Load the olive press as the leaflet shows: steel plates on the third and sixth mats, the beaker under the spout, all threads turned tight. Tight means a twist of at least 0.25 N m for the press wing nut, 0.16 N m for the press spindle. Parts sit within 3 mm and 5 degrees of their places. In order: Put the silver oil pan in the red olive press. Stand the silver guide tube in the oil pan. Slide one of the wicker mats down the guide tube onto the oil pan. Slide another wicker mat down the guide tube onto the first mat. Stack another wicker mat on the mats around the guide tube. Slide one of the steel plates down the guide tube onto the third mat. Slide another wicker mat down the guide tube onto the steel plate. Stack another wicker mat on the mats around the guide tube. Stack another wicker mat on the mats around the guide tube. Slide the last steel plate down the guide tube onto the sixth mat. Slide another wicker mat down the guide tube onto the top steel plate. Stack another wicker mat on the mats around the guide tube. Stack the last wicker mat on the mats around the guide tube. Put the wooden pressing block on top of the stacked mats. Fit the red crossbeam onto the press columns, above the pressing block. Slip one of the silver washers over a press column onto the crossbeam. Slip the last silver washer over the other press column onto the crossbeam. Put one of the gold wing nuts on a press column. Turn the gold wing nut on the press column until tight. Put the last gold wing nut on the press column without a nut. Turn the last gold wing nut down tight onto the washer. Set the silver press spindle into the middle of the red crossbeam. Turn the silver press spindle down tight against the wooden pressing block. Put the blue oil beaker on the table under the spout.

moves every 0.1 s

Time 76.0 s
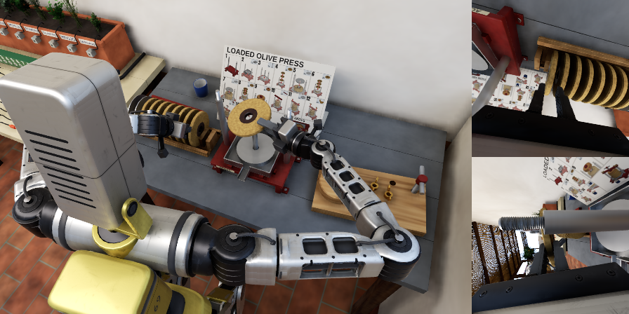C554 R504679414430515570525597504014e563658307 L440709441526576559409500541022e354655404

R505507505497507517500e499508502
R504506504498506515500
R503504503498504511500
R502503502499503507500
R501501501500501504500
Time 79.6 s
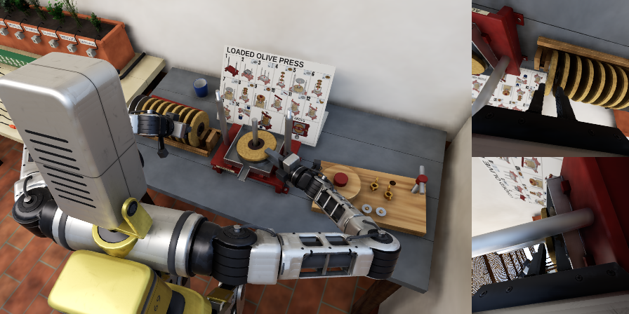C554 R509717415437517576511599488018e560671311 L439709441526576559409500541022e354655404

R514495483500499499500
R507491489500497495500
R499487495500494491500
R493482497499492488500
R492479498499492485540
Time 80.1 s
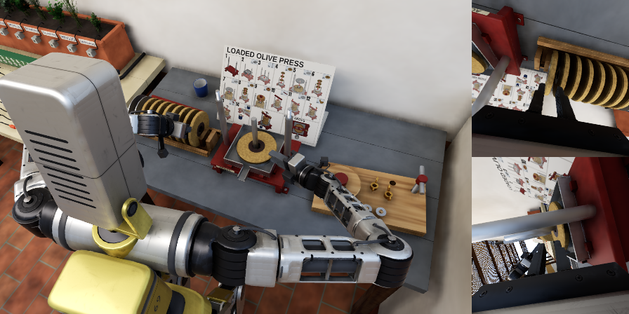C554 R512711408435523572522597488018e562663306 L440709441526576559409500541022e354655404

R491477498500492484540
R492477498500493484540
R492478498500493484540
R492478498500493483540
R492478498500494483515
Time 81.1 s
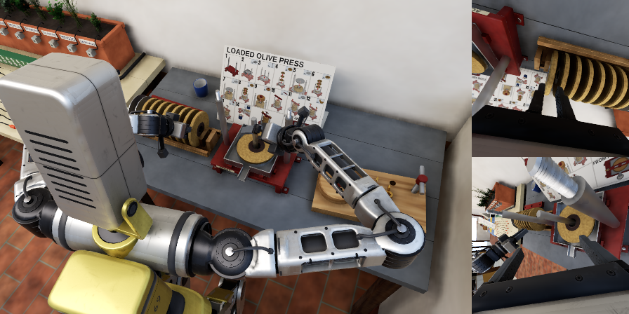C554 R503687406447564556577564499110e563648311 L440709441526576559409500541022e354655404

R493478499501496482500
R493479500502497483500
R494480500502497483500
R495480501502497483500e493478517
R497481503502498482500
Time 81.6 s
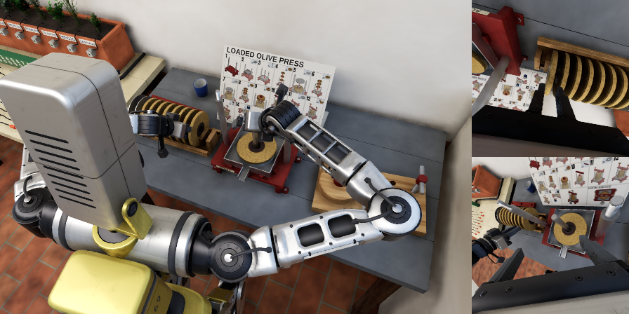C554 R499674406470578556595532506110e560638319 L440709441526576559409500541022e354655404

R499483506502498482500
R502485509502498484500
R504487510502498486500
R503491508502499489500
R502494505501500493500
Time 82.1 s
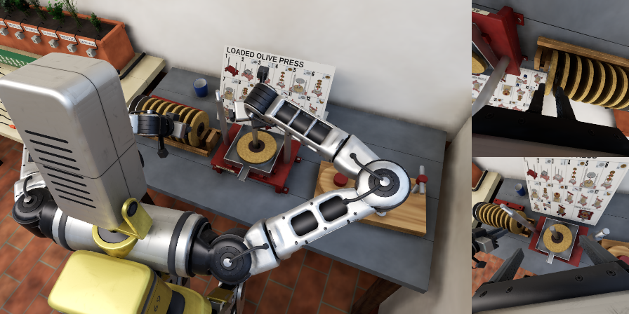C554 R500666410491582557599505510110e556629328 L440709441526576559409500541022e354655404

R501497503500500496500
hold
hold
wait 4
R501501500
hold
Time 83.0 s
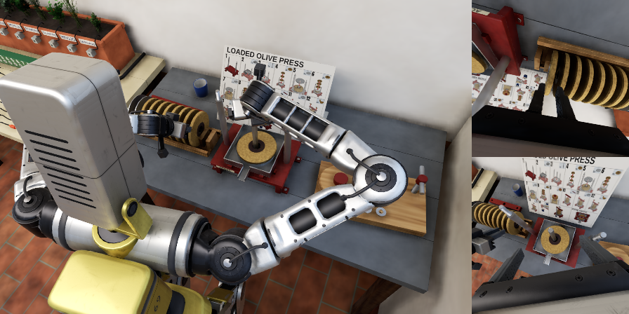C554 R501666411495582557600500510110e555628329 L440709441526576559409500541022e354655404

R500501500
hold
hold
L503507506
L505514512
L506518514500501500500
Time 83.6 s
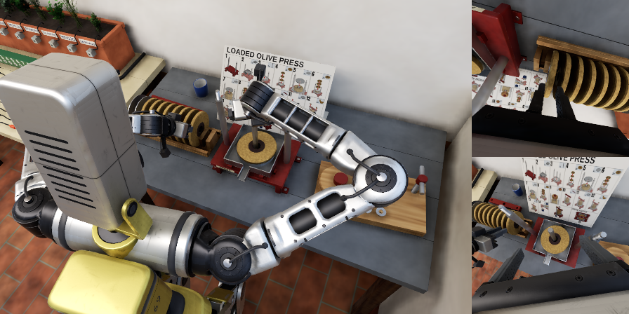C554 R501666411495582557600500510110e555628329 L440711443526576559409500541022e356657405

L506517513
L505516512
L504513511
L503508506
hold
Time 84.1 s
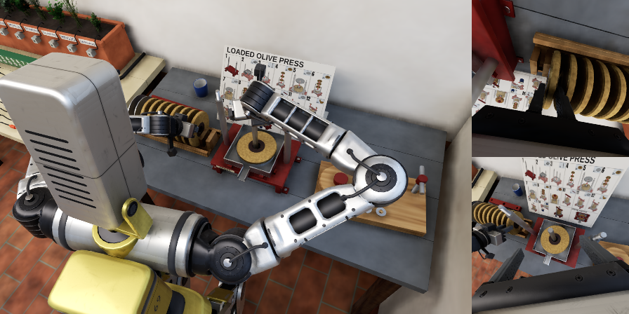C554 R501666411495582557600500510110e555628330 L443719449527576559409500542022e359661406

hold
L500500500500500500478
hold
hold
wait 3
L500498500
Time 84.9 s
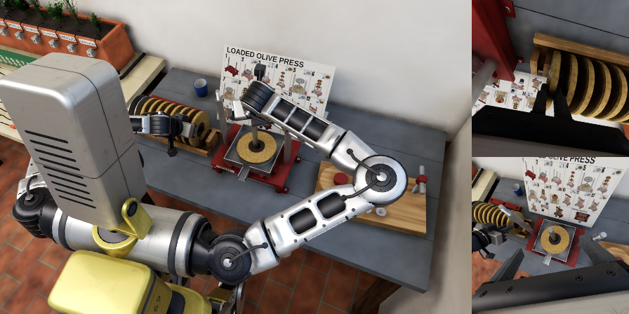C554 R501666411495582557600500510110e555628330 L443720449527576559409500542014e359661406

L500496500
L500494500
L500492500
L500480500e497488500
L500466500e496482500
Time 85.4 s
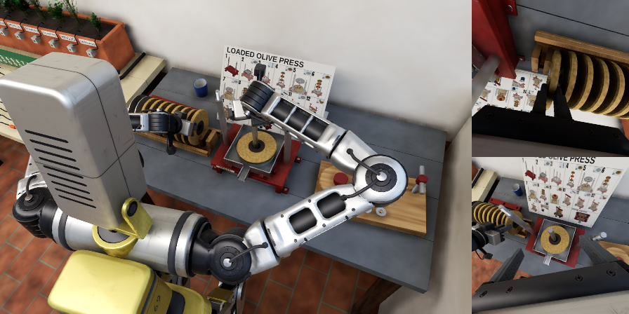C554 R501666411495582557600500510110e555628330 L443717449527577558409500542014e359658406

L502460501500499497500e495479500
L504460502499499493500
L509458504497499488500
L514457507496498485500
L517456509496498483500
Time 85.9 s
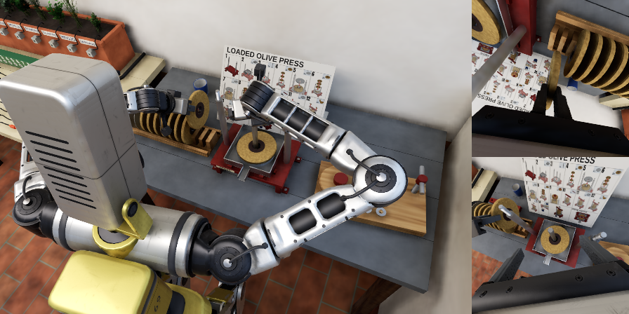C554 R501666411495582557600500510110e555628329 L447692451538574555410516539014e356650405

L519456508496498483500
L520456508496498483500e504492501
L522456508496498482500e507491502
L523456507496498482500e510493503
L524456505496497483500e511493503
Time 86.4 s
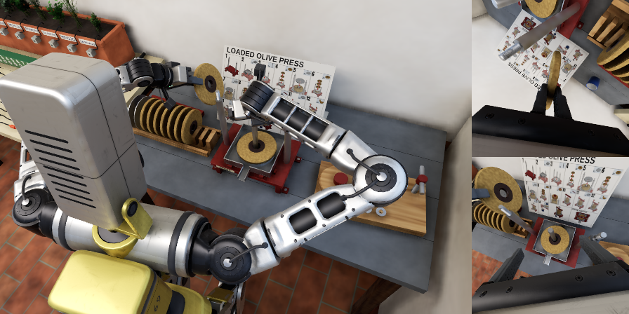C554 R501666411495582557600500510110e555628330 L458671455557565551418545534014e359646406

L526457504496497483500e515494504
L528459501496498482500e516494504
L530464495496498482500
L531471488496498483500
L530488479496498484500
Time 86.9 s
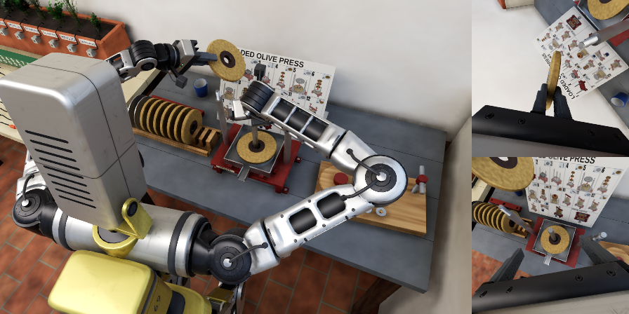C554 R501666411495582557600500510110e555628330 L475648453574547548438575523014e368644408

L527505472496498483500
L520519470495498483500
L515527469495498483500
L512532470495498482500
L510534471495498482500
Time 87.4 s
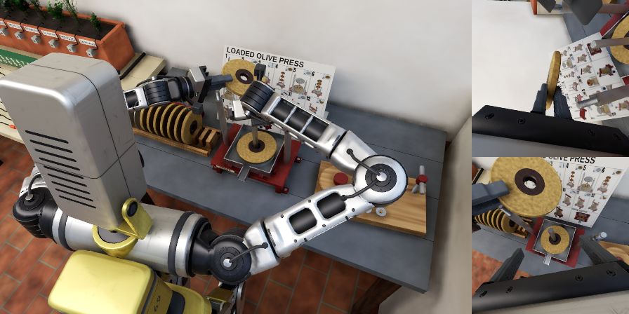C554 R501666411495582557600500510110e555628329 L485658436584526548464592513014e369662408

L508536472496497482500
L507536474496497483500e506566477
L507534476496498484500e507561471
L506531479496498485500e507556466
L504524484497498489500
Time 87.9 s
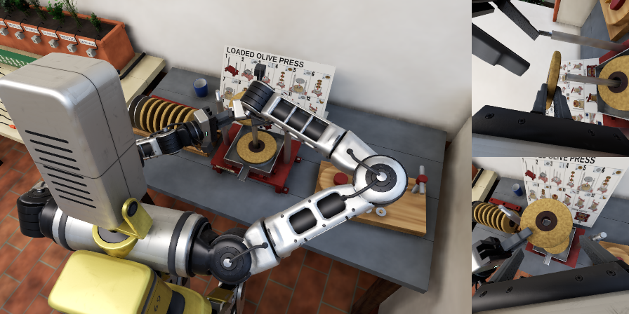C554 R501666411495582557600500510110e555628329 L488678423587505550493600502014e372697394

L503515490499499493500
L502507495
hold
L500500500500500499500
hold
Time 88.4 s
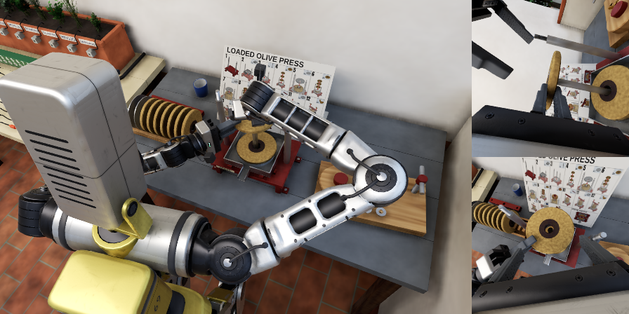C554 R501666411495582557600500510110e555628330 L489682420586500551500600500014e373704388

hold
L500499500
hold
hold
R501494510497502506500
R503488520494503511460
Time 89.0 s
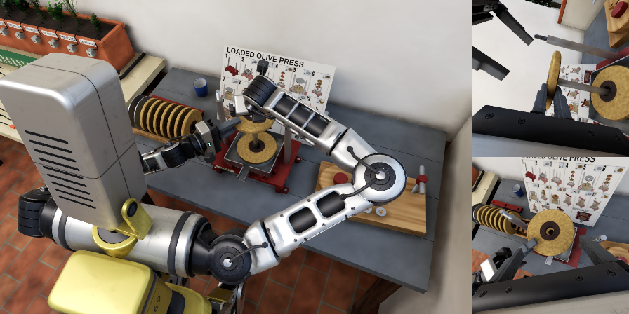C554 R501664414491583555600506507105e555628330 L489682420586500551500600500014e373704388

R505487527492504513460
R508488529491505514460
R512492530491505515460
R516498529491505515460
R520505527492505515471
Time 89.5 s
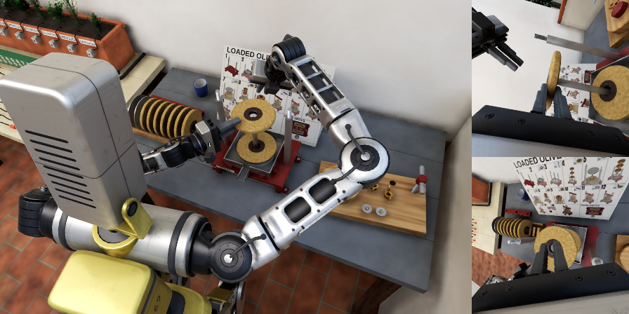C554 R508660430471586542594534496000e551629340 L489682420586500551500600500014e373704388

R523510524492505515500
R524516520491505515500
R523521517491505515500
R523525513491505515500
R521528509491505515500
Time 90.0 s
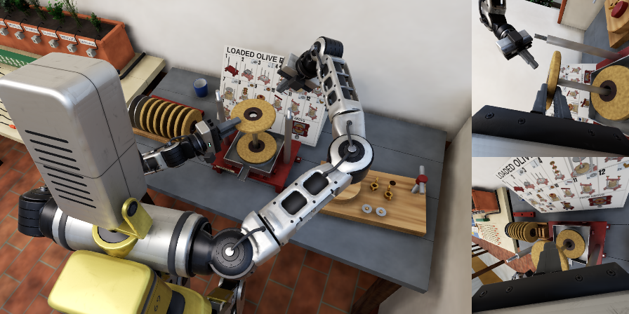C554 R521671439449580532579558480000e548638349 L489682420586500551500600500014e373704388

R519532505491505515500
R516534502491505514500
R512536499491505514500
R507537495491505515500
R503538491492504515500
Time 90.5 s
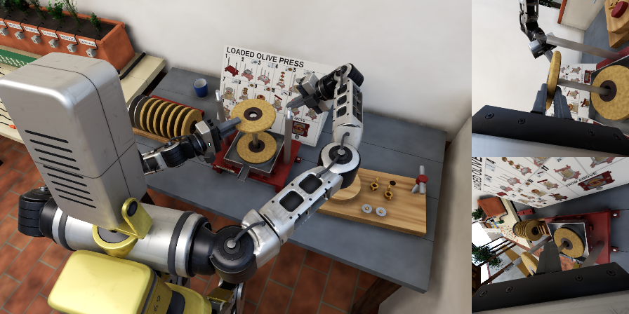C554 R528691438430567525557573463000e546652355 L489682420586500551500600500014e373704388

R499538487492504515500
R495537485491505515500
R492536483491505515500
R489533482491504514500e504521490
R488529483492503513500
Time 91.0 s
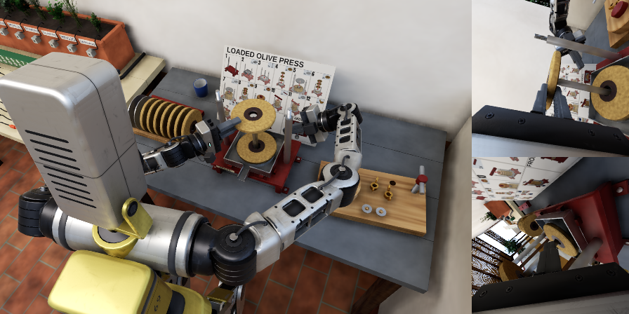C554 R523710429415548522531579447000e547666351 L489682420586500551500600500014e373704388

R490522487495503510500
R493515491496502506500
R497506495498501503500
hold
hold
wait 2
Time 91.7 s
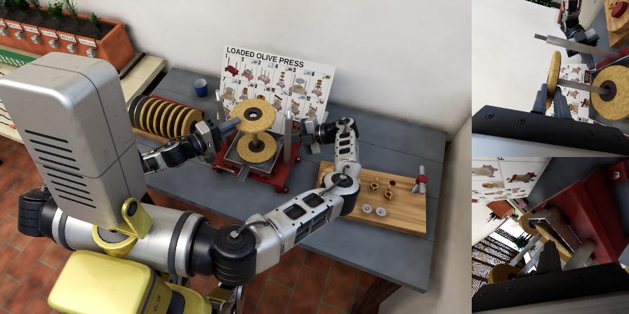C554 R521715426412542523523579443000e548671348 L489682420586500551500600500014e373704388

R495506502
R491512503
R491511502
R494505501
R494501500
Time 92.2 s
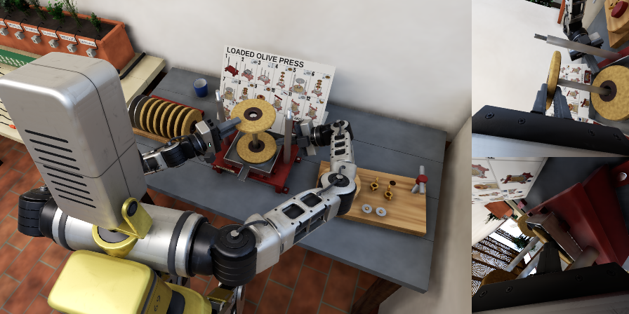C554 R517719427412542523523579443000e546673349 L489682420586500551500600500014e373704388

R494501499
R496501499
R498501500
hold
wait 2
R507495499
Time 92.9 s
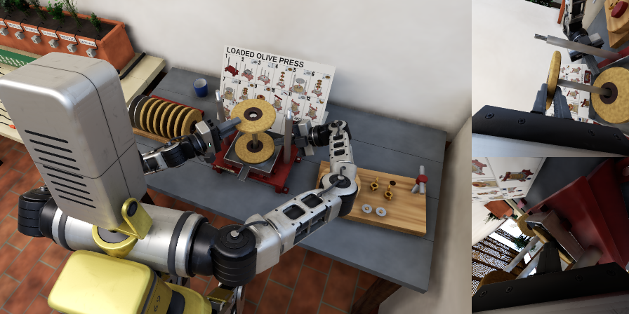C554 R516719427412542523523579443000e547673349 L489682420586500551500600500014e373704388

R516488499500499499500
R520481502503498495500
R518478505505497491500
R518473509507497488500
R516469514509496486500
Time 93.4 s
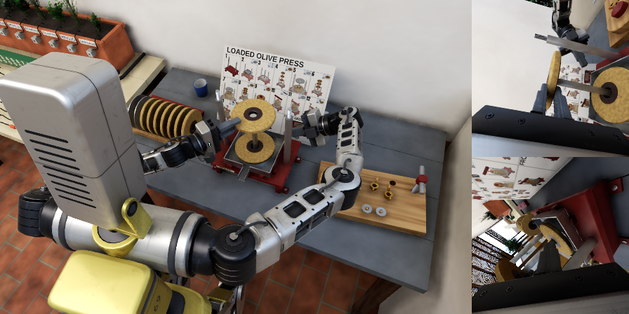C554 R526709429417551522535579449000e548666350 L489682420586500551500600500014e373704388

R513467516509495485500
R509467516509495485500
R505465514510496485500
R501464512510495485500
R496464509509495484500
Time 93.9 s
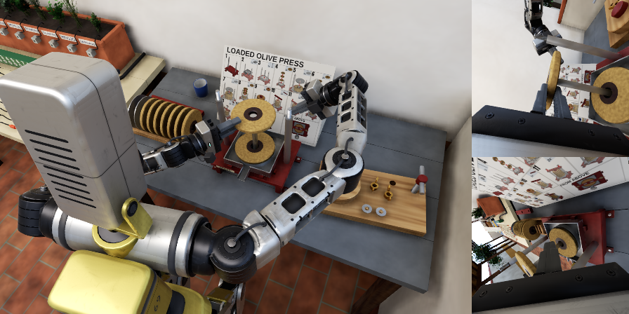C554 R530690436433569526561572467000e547652353 L489682420586500551500600500014e373704388

R491464507509495484540
R487465502510496485540
R483468498510496486540e507476487
R480471494509495485540e505476486
R477474490509495485540e505478485
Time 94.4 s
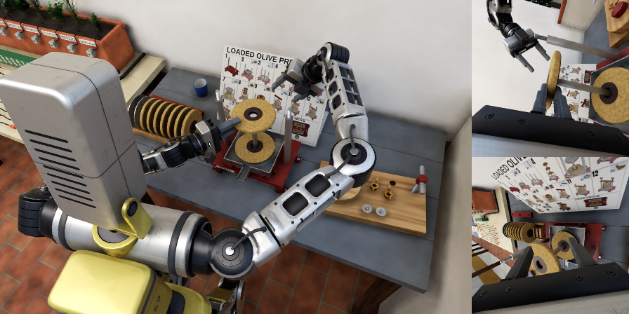C554 R522672437453582534583554484080e549639347 L489682420586500551500600500014e373704388

R474478486509495485530e505481484
R474481483509496485500e505484484
R474486479509495485500
R475490476509495485500
R477495473509495485500
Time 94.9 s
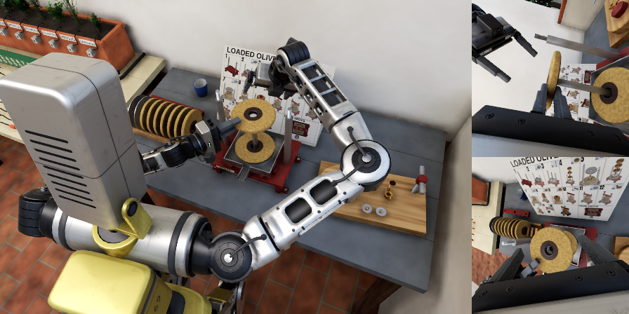C554 R509663429473586544595531498110e552630339 L489682420586500551500600500014e373704388

R480499471509495485500
R486504471509495486500
R492508472508496488500
R497508479505497491500
R499506486503498494500
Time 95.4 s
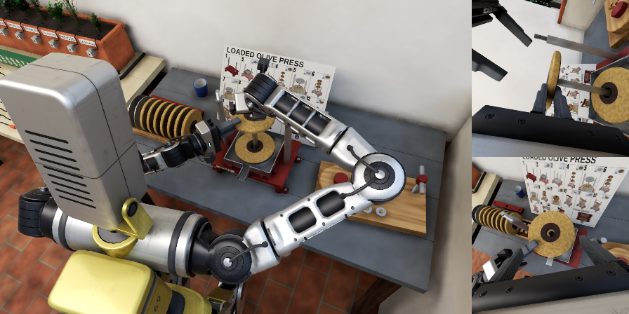C554 R501664413492582556600503509110e555628330 L489682420586500551500600500014e373704388

hold
R500501498500499499500
hold
hold
hold
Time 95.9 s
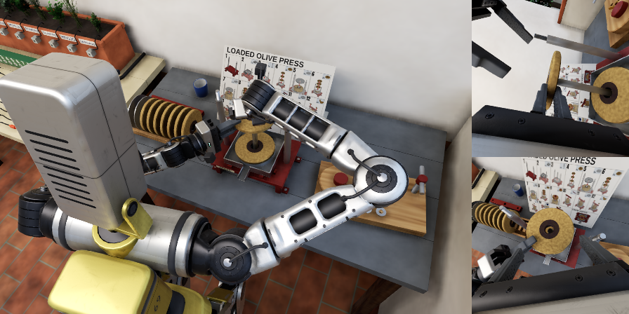C554 R501665411494582557599500510110e555629329 L489682420586500551500600500014e373704388

L500508501
L500517501501499500500
L500524501500499501500
L500527500499500501500e498509490
L500532500498500502500
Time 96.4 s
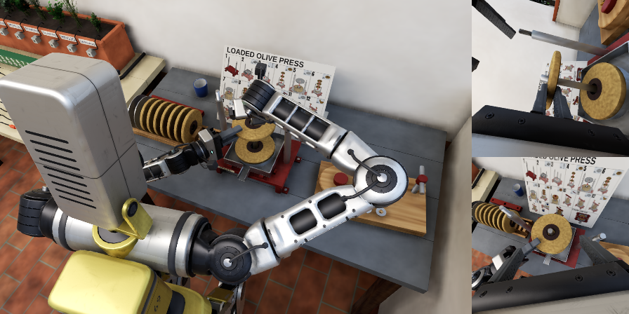C554 R501665411494582557599500510110e555629329 L489694420586502551498600499014e373709383

L500535500498500503500
L500536500498500504500
L500536501498500504500
L500532500498500503500e500506491
L500526500498500502510
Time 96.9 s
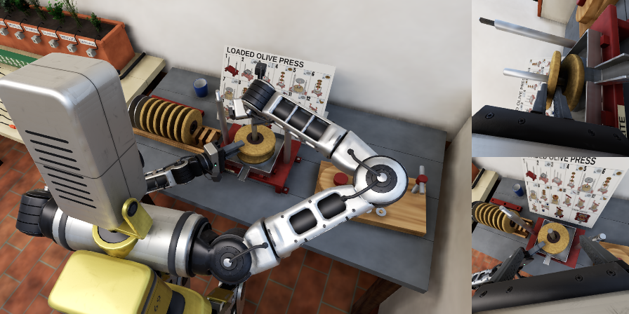C554 R501665411494582557599500510110e555629329 L489713420585510551491600495014e372713377

L500515500499500501504
hold
hold
L500500500
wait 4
L491499494
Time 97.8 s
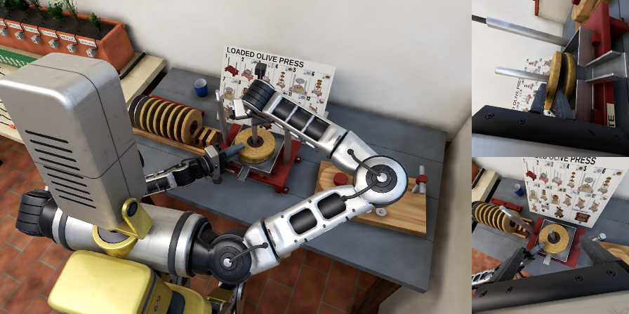C554 R501665411494582557599500510110e555629329 L489715420585511551491599495018e372714376

L482497489
L479497487
L481497489500500501500
L484497494502501506500
L486497500504502511500
